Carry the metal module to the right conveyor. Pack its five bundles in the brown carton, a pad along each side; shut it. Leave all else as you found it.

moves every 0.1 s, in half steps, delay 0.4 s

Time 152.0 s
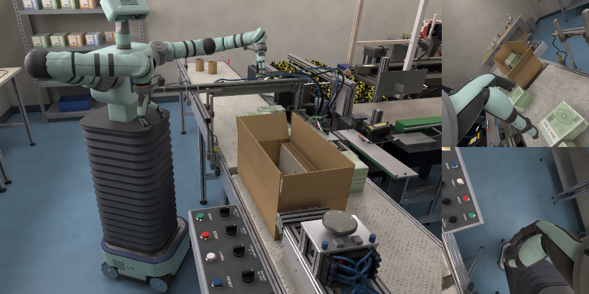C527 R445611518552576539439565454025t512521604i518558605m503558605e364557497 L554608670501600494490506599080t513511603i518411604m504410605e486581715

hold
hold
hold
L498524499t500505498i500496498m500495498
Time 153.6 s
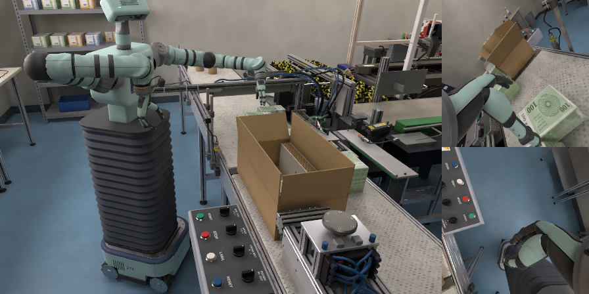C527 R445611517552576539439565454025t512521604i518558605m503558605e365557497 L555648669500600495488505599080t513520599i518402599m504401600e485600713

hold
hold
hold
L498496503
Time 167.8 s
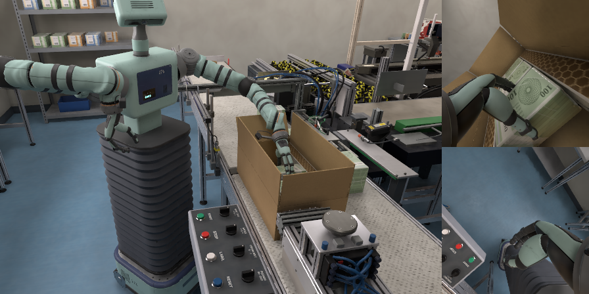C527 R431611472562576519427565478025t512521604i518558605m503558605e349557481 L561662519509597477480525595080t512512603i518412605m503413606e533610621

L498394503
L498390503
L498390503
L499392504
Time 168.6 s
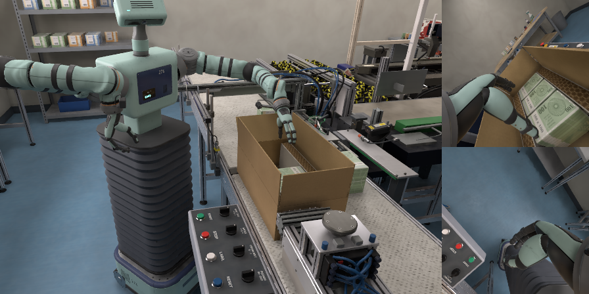C527 R431611472562576519427565478025t512521604i518558605m503558605e349557481 L560628522509597477480525595080t513511603i518410604m503410605e538592626

L536488604506500502500
L536494604508500503500
L536498604508502503500
L538498602506502505500
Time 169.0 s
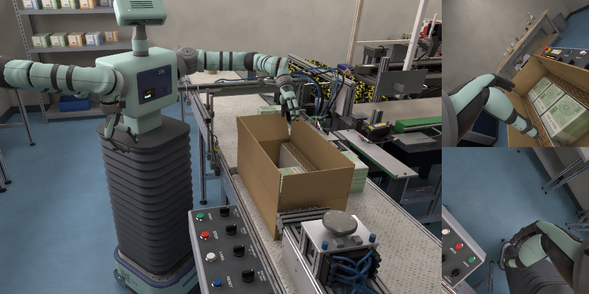C527 R431611472562576519427565478025t512521604i518558605m503558605e349557481 L563610530509597478480523595080t513511603i518410604m503410605e539583633

L538498602506500505500
L538498602508500503500
L536498604508500503500
L536498604508500503500
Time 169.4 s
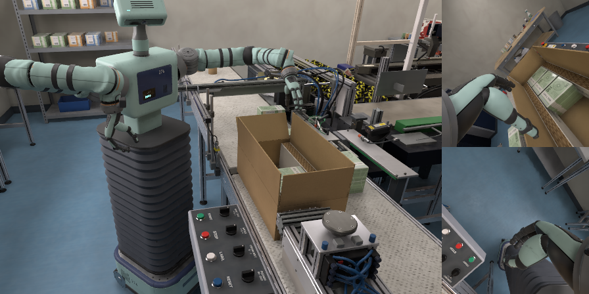C527 R431611472562576519427565478025t512521604i518558605m503558605e349557481 L572609552507598483480518596080t513511603i518410604m503410605e537580649

L535498602506502502500
L536498601506502502500
L536498601508500503500
L534496597508500503500
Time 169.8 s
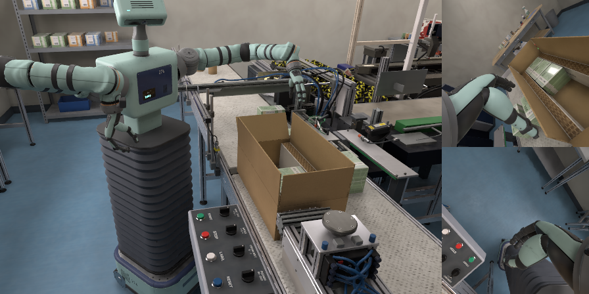C527 R431611472562576519427565478025t512521604i518558605m503558605e349557481 L580608575504599487480513597080t513511603i518410604m503410605e533578661

L527496576506500502500
L517498553504500501500
L506498528
hold
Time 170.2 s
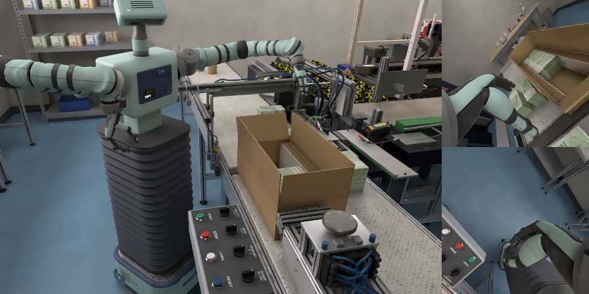C527 R431611472562576519427565478025t512521604i518558605m503558605e349557481 L588608597502600491481509598080t513511603i518410604m503410605e529576669

hold
hold
hold
L499498502
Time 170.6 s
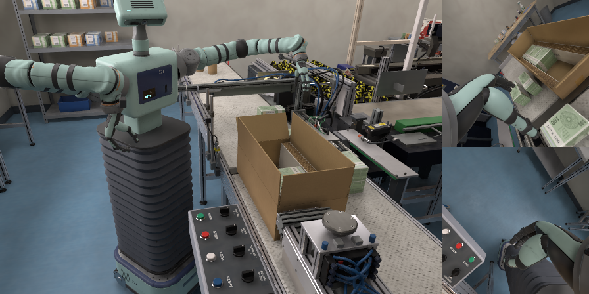C527 R431611472562576519427565478025t512521604i518558605m503558605e349557481 L593608609501600494481506598080t513511603i518410604m503410605e528576671

L500498500
L498498499
hold
hold
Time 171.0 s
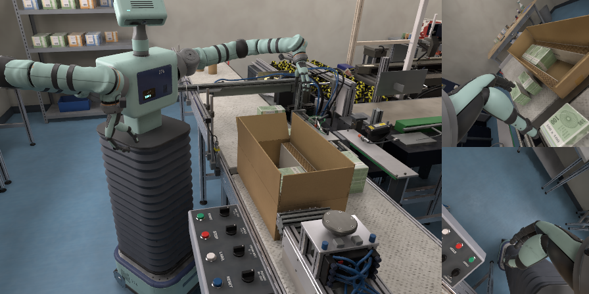C527 R431611472562576519427565478025t512521604i518558605m503558605e349557481 L593608609501600494481506598080t513511603i518410604m503410605e528576671

L498524503t500503499i500497499m500497499e499502502
L498556503t500509495i500492495m500491495
L498580506500498500500t499509495i500492495
L498594506i500495496
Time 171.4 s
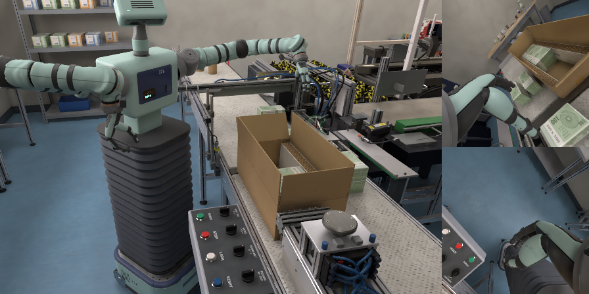C527 R431611472562576519427565478025t512521604i518558605m503558605e349557481 L593609609501600494481506598080t513511603i518410604m503410605e528576670

L498598506501498498500i500496497
L498600506t500501499i500497497
L498600506t501500499i500497497
L498594506500498500500i500497497
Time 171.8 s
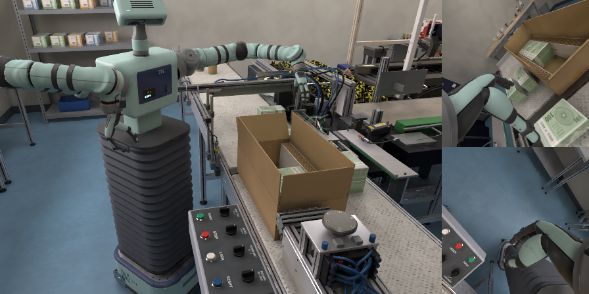C527 R431611472562576519427565478025t512521604i518558605m503558605e349557481 L593623610501600495480505598080t513519599i517405602m503402601e527579672

L498574506i501497497e503534490
L498552503i501497497
L497524500i500497497
Li500497497
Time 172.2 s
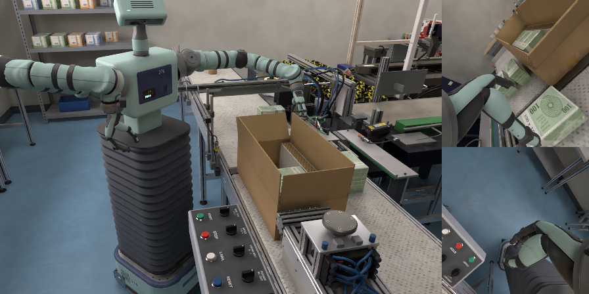C527 R431611472562576519427565478025t512521604i518558605m503558605e349557481 L593645611501600495480505598080t513519598i517405602m503401600e527589671

L497496500i500497497
L499496502i500497497
Li500497497
L499498502i500497497
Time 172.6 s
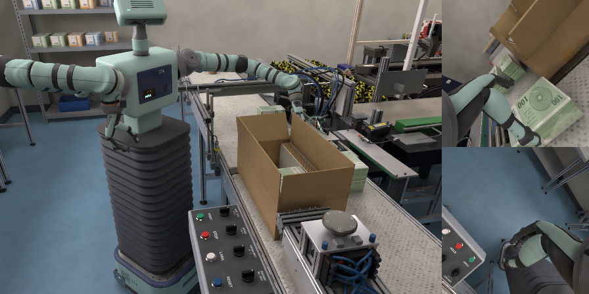C527 R431611472562576519427565478025t512521604i518558605m503558605e349557481 L593656612501600495479505598080t513519598i518405602m503401600e528595670

L498510499i500497497
L498524499i501497497
L499532502i501497497
L499532502500498500500i501497497
L500530500i500497497
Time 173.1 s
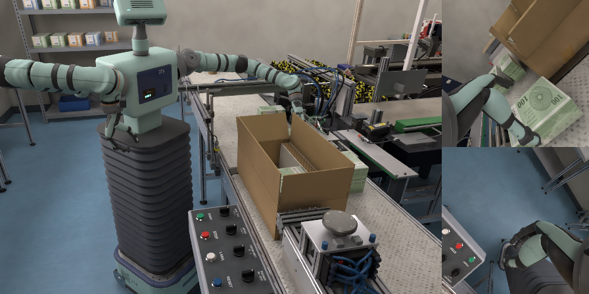C527 R431611472562576519427565478025t512521604i518558605m503558605e349557481 L593656612501600495479505598080t513519598i517405602m503401600e528595670

L498524499i500497497
L497512500i500497497
L499502502i500497497
Li500497497
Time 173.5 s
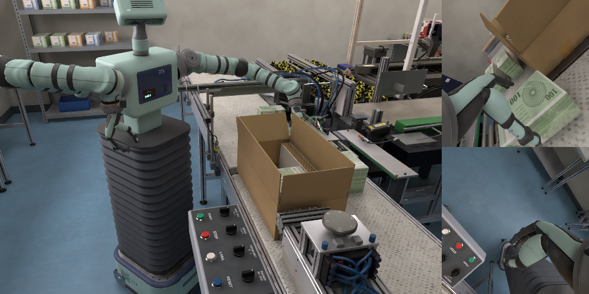C527 R431611472562576519427565478025t512521604i518558605m503558605e349557481 L593663611501600495478505597080t513519598i518405602m503401600e528599668

L497496500i500497497
Li500497497
Lt499498501i500503501m500503502
Lt499493505i500514504m500509505
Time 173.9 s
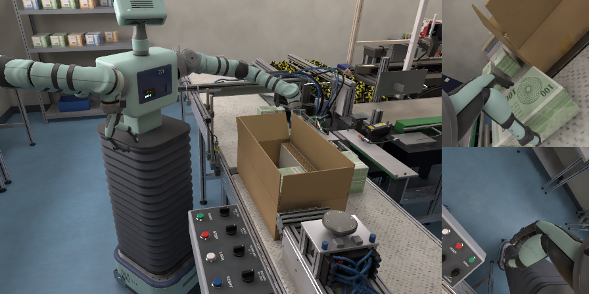C527 R431611472562576519427565478025t512521604i518558605m503558605e349557481 L593666611501600495478505597080t513519598i517405602m503401600e528602667

Lt500489506i500516503m500513505
Li500503501m500513503
Lt500498501i500496499m500512501
Lm500512500
Lm500512500
Lt501489503i500508502m500501500
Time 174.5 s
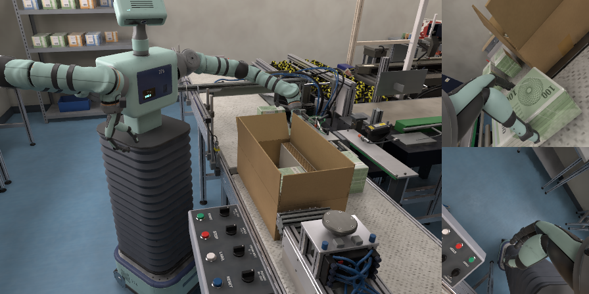C527 R431611472562576519427565478025t512521604i518558605m503558605e349557481 L593666611501600495478505597080t512515602i517415606m503409604e528602667

Lt501487504i500508502
Lt501485504
Li500506501m500502500
hold
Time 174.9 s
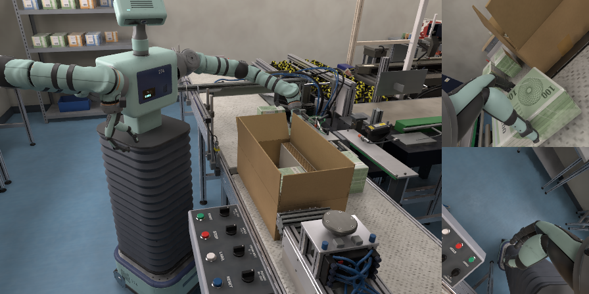C527 R431611472562576519427565478025t512521604i518558605m503558605e349557481 L593666611501600495478505597080t512515602i517412605m503419605e528602667

hold
Lt500491503i500505501m500502500
Lt500497501i500501500m500501500
Lt500500499i500499500m500499500
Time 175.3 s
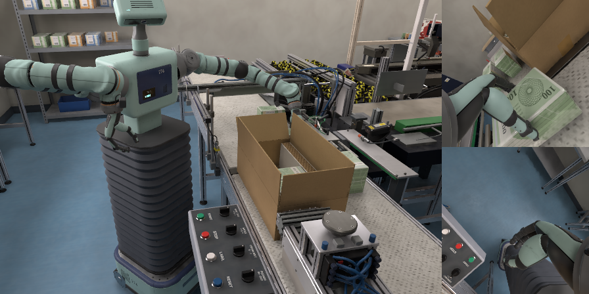C527 R431611472562576519427565478025t512521604i518558605m503558605e349557481 L593666611501600495478505597080t512512602i517414605m503419605e528602667

Lt500500499i500498500m500498500
Lt500501499i500497499m500497500
Lt500503499i500497499m500497500
Lt500506497i500494497m500493500
Lt501504498i500494497m500488497
Lt501501499i500495497
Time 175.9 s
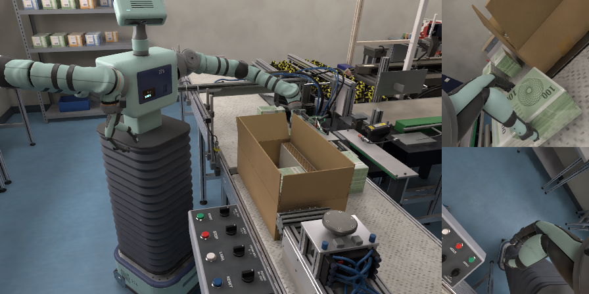C527 R431611472562576519427565478025t512521604i518558605m503558605e349557481 L593666611501600495478505597080t512513601i517413605m503418605e528602667

Li500495497
Lt500498501
hold
hold
L498496503500502500500
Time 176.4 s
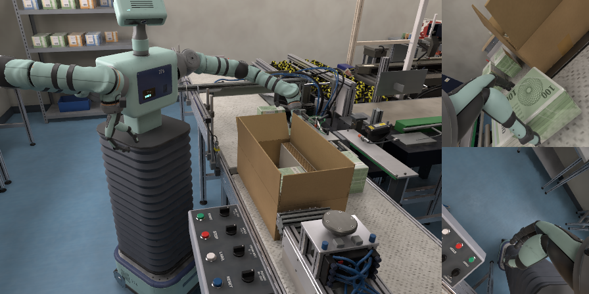C527 R431611472562576519427565478025t512521604i518558605m503558605e349557481 L593666611501600495478505597080t513518599i517409603m503406603e528602667

L496496505500504500500i501496498
L496496505500504500500
hold
hold
hold
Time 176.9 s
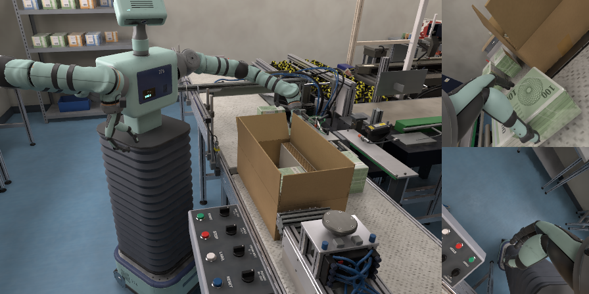C527 R431611472562576519427565478025t512521604i518558605m503558605e349557481 L593666612501600495479505598080t513516600i517408603m503404602e528602667

Lt500494503i500508503m500506503
Lt500489504i500514502m500512503
Lt500489504i500510502m500513502
Lt500491502i500498499m500511501
Lt500504498m500511500
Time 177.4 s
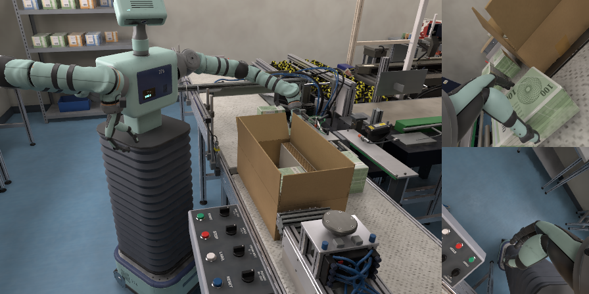C527 R431611472562576519427565478025t512521604i518558605m503558605e349557481 L593666612501600495480505598080t513516600i518408603m503404602e528602667

Lt500498500i500508501m500502500
Lt501483503i499520503m500508501
Lt501465502i499529501m500511500
Lt501461501i499527500m500513500
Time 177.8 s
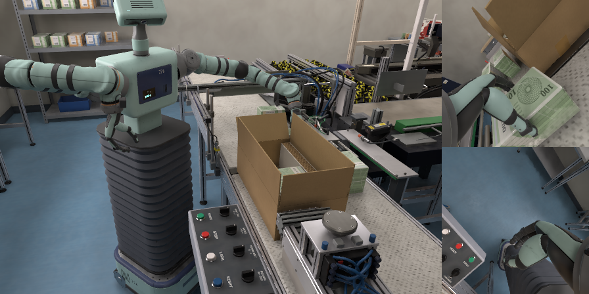C527 R431611472562576519427565478025t512521604i518558605m503558605e349557481 L593666612501600495480505598080t513508603i518413604m503416605e528602667

L499498502t501461500
Lm501513499
hold
hold
L499480502
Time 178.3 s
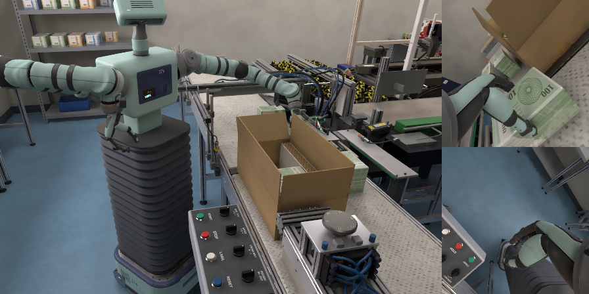C527 R431611472562576519427565478025t512521604i518558605m503558605e349557481 L593666612501600495480505598076t513508603i518418605m503418605e528602667

L499462502
L499440502
L494420505
L492410507
L492406504e500452513
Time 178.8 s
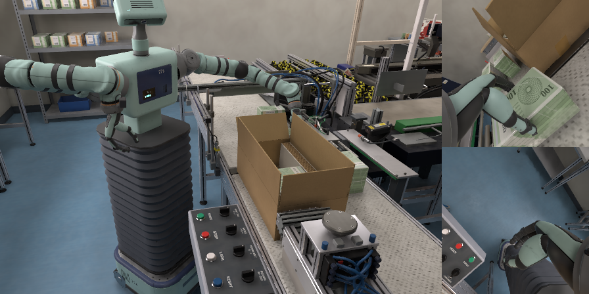C527 R431611472562576519427565478025t512521604i518558605m503558605e349557481 L593666612501600495480505598076t513507604i518418605m504418605e528601667

L494402501e502450507
L497396500e502454504
L498390499e496458505
L496388499e500458500
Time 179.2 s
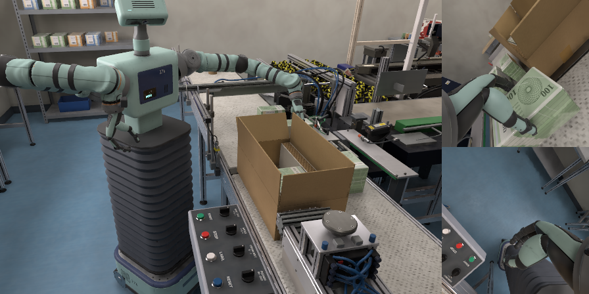C527 R431611473562576519427565478025t512521604i518558605m503558605e349557481 L593652613501600495480505598076t513507604i518418605m504418605e527594671

L496384499e500460497
L496382499e502460491
L490384493e503460487
L485388483498500499500
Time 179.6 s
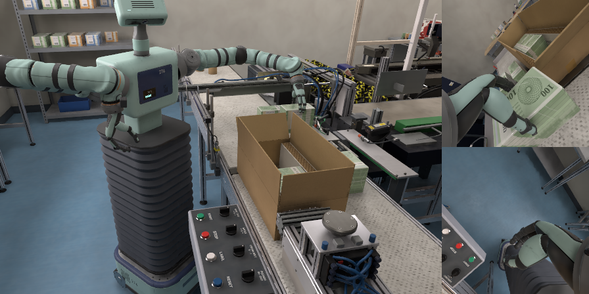C527 R431611472562576519427564478025t512521604i518558605m503558605e349557481 L593632614501600495480505598076t513507604i518418605m504418605e526583674

L472404464497500498500
L458416443494500498500
L445446427492500497500
L438470417491500495500
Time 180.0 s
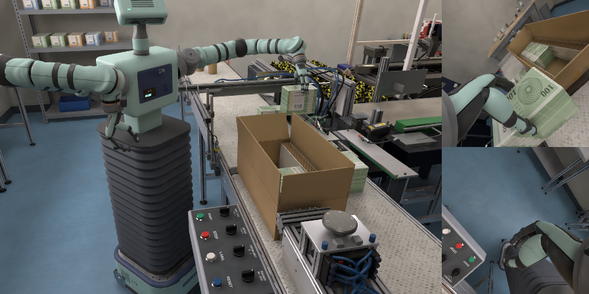C527 R431611473562576519427564478025t512521604i518558605m503558605e349557481 L593608613501600495480505598076t513507604i518418605m504418605e526574673

L436482413491500495500
L436488413491500495500
L436490413491500495500
L436488413491500495500
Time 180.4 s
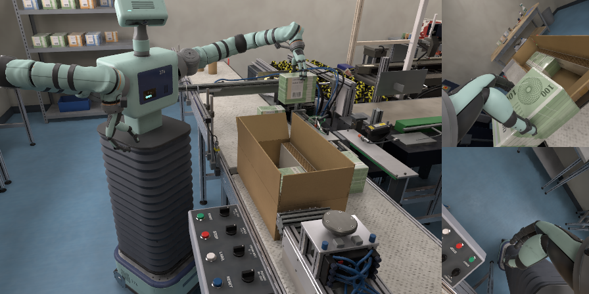C527 R431611472562576519427564478025t512521604i518558605m503558605e349557481 L585593602503600492480509598076t513507604i518418605m504418605e526569672

L437486414491500495500
L441488419491500495500
L450488434492500497500
L463488454494500498500
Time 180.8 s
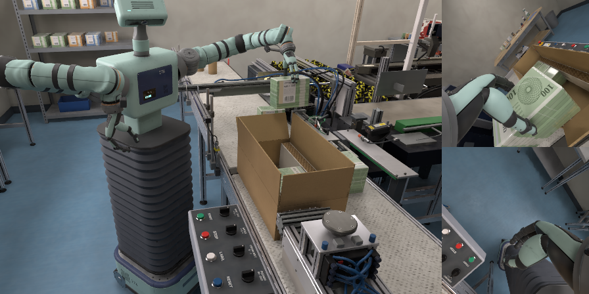C527 R431611472562576519427564478025t512521604i518558605m503558605e349557481 L572592582506599486480515597076t513507604i518418605m504418605e527570670

L480490477
Le502496494
hold
hold
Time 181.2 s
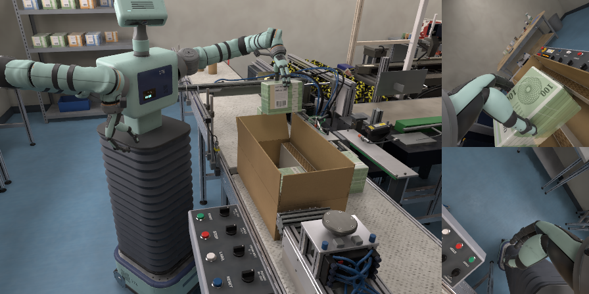C527 R431611472562576519427565478025t512521604i518558605m503558605e349557481 L560591565509598481480520596076t513507604i518418605m504418605e531571663

L496492502498500499500
Lt502463500m499514499
B503496500
B510486500
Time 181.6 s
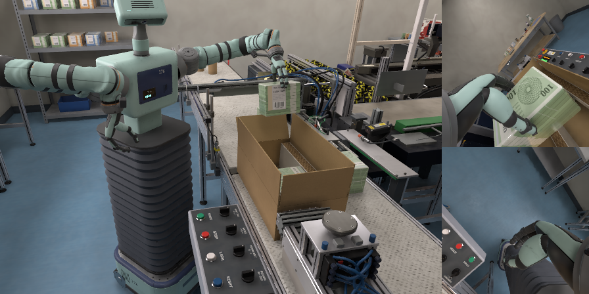C527 R431611472562576519427565478025t512521604i518558605m503558605e349557481 L558591561510597480480522596076t513507604i518418605m504418605e532571661

B517473499
B522466499
B522467499
B516475499
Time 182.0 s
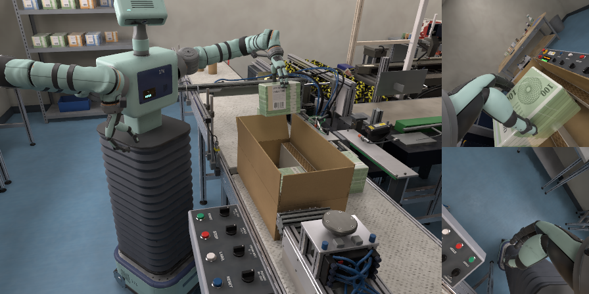C527 R431611472562576519427564478025t512521604i518558605m503558605e349557480 L558591561510597479480522595076t513507604i518418605m503418605e532571660

B507488500
Lt499462500i500527500
hold
L501492521497500500500
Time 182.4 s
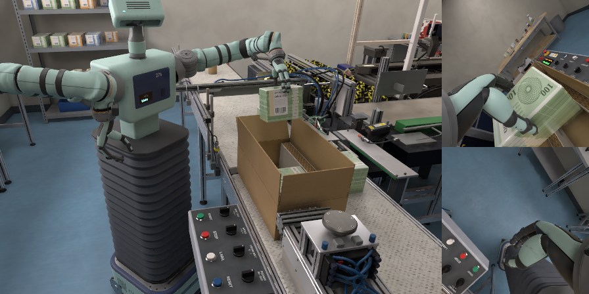C527 R429612455562576519427565478025t512521604i518558605m503558605e347557465 L557591543510597480481522596076t514507604i517418605m503418605e531571644

hold
L495492476
hold
hold
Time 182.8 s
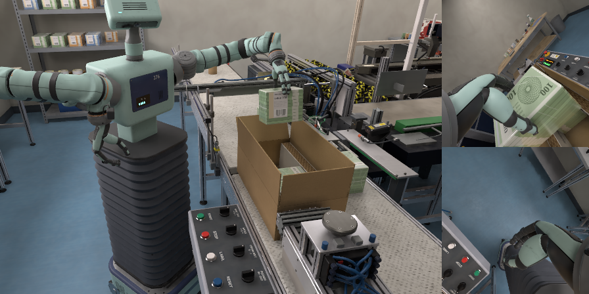C527 R429610454562576518427565477025t512521604i518558605m503558605e346557462 L556591543510597479480523595076t514507604i518418605m503418605e529571643

hold
hold
L497512510
L498538503
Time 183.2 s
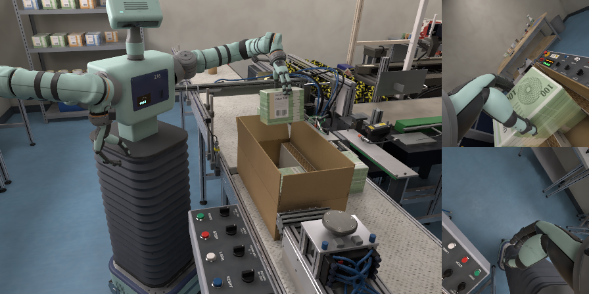C527 R429612451562576519427565478025t512521604i518558605m503558605e347557461 L557591540509597480481522596076t513507604i518418605m503418605e530571641

L498560499
L497572500498502499500
L495578506
L494576511
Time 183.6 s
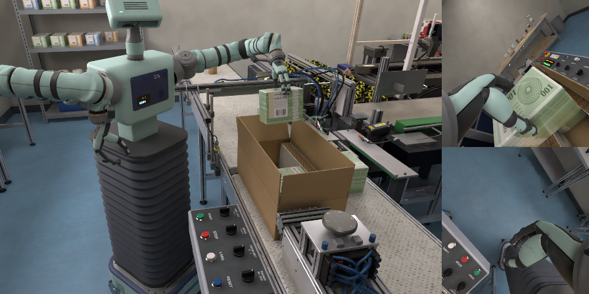C527 R429611453562576519427565478025t512521604i518558605m503558605e347557462 L556593542510597479481523595076t513507604i518418605m503418605e530571642

L494574511
L495570506
R497498500 L496552505498500499500
L496532502
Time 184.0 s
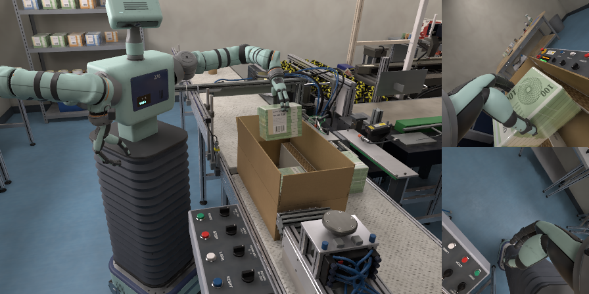C527 R429611452562576519427565478025t512521604i518558605m503558605e347557461 L557610542510597478481523596076t513507604i518418605m503418605e530578644

L496512502
hold
hold
hold
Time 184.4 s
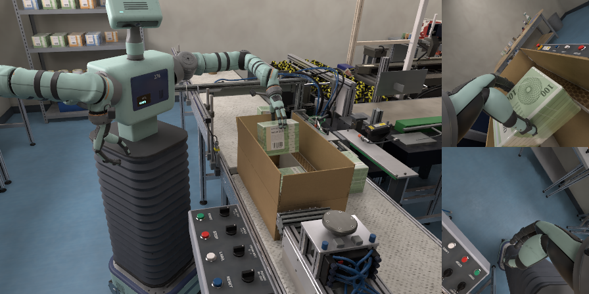C527 R429611453562576519427565478025t512521604i518558605m503558605e347557461 L556627543510597478481524595076t513507604i518418605m503418605e529585646

hold
hold
hold
L496488502t499462500m501514500
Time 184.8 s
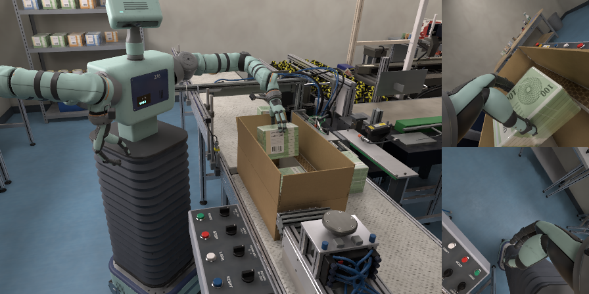C527 R429611453562576519427565478025t512521604i518558605m503558605e347557462 L556629543510597478482524595076t513507604i518418605m503418605e529586646

hold
hold
hold
L496496495
L496504489500498500500
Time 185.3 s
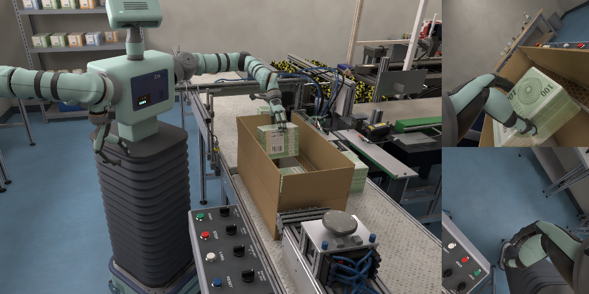C527 R429611453562576519427565478025t512521604i518558605m503558605e347557461 L556629543510597478481524595076t513507604i518418605m503418605e529586646

L497510490t502462500m500515499
L498512496
L496510499
L494508501
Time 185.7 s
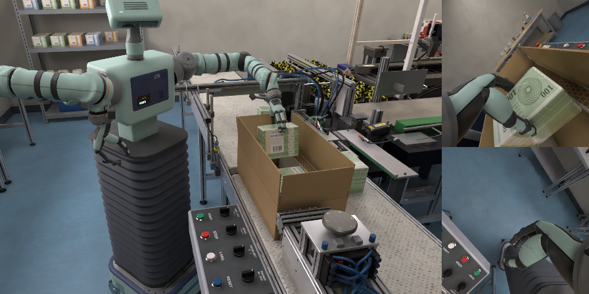C527 R429611453562576519427565478025t512521604i518558605m503558605e347557461 L556630543510597478481524595076t511507604i519418605m504418606e529587645

L494510501
L497510500t503462500
L500510500499498502500
L499510502
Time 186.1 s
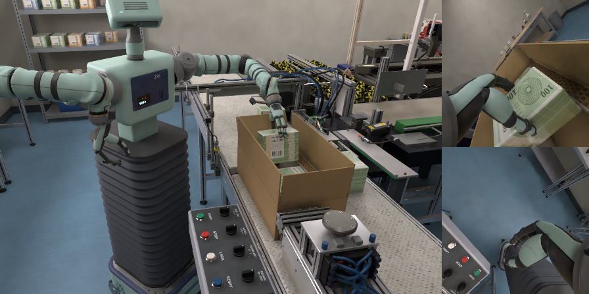C527 R429611452562576519427565478025t512521604i518558605m503558605e347557461 L556634541510597478481523595076t511507604i519418605m504418606e530590644

L496502502
L496494502
hold
hold
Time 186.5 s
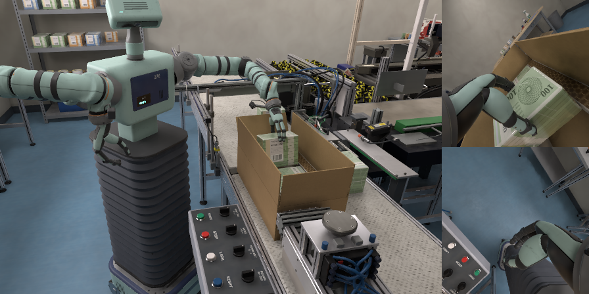C527 R429611453562576519427565478025t512521604i518558605m503558605e347557461 L557638541509597478480523595076t513507604i519418605m504418606e530592643

L497510500
L501530498498502499500
L501540498
L501544498
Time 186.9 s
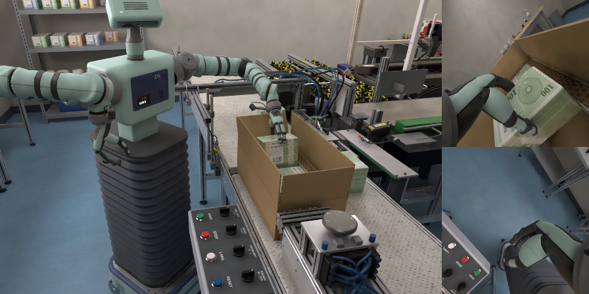C527 R429611453562576519427565478025t512521604i518558605m503558605e347557461 L557640541509597478480523595076t513507604i519418605m504418606e530593643

L500546500
L498546499
L496536499
L496524499
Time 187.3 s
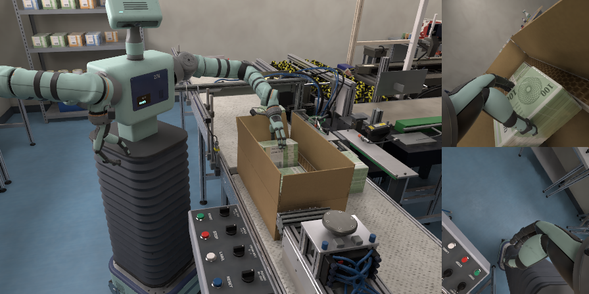C527 R429611453562576519427565478025t512521604i518558605m503558605e347557461 L557647540509597478480524595076t513507604i518418605m504418606e530597641

L497518500
L497514500
L497506500
L496496502
